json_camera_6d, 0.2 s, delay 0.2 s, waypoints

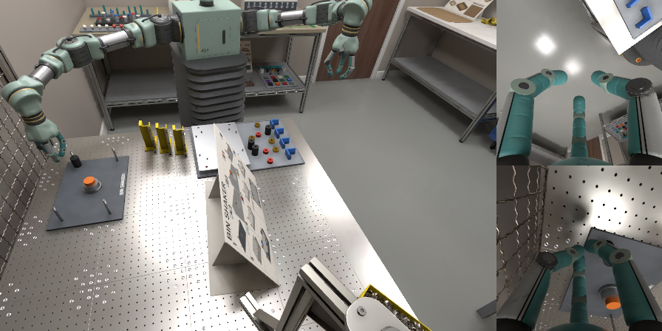R -698 -38 997, -5 72 69, 100 3 4, 6, tips 0 -1 146, 13 9 150, -15 8 150. L 359 -371 1105, -6 72 69, -100 1 -10, 37, tips 0 27 146, 23 -13 147, -23 -13 146. Base. Camera 767, 6 -72 -69
{"right": {"position": [-0.698, -0.038, 0.997], "rotation": [-0.010, -0.690, 0.723, 0.999, 0.031, 0.042], "gripper": 0.006, "thumb": [0.000, -0.001, 0.146], "index": [0.013, 0.009, 0.150], "middle": [-0.015, 0.008, 0.150]}, "left": {"position": [0.359, -0.371, 1.105], "rotation": [0.073, 0.691, -0.719, -0.995, 0.006, -0.096], "gripper": 0.037, "thumb": [0.000, 0.027, 0.146], "index": [0.023, -0.013, 0.147], "middle": [-0.023, -0.013, 0.146]}, "base": [0.000, 0.000, 0.000]}

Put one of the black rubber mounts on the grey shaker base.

{"right": {"position": [-0.698, -0.037, 0.997], "rotation": [-0.025, -0.689, 0.724, 0.998, 0.021, 0.054], "gripper": 0.026, "thumb": [0.000, 0.031, 0.133], "index": [0.011, 0.011, 0.154], "middle": [-0.014, 0.008, 0.155]}, "left": {"position": [0.359, -0.372, 1.106], "rotation": [0.073, 0.692, -0.718, -0.995, 0.004, -0.098], "gripper": 0.036, "thumb": [0.000, 0.026, 0.146], "index": [0.022, -0.013, 0.146], "middle": [-0.023, -0.013, 0.146]}, "base": [0.000, 0.000, 0.001]}
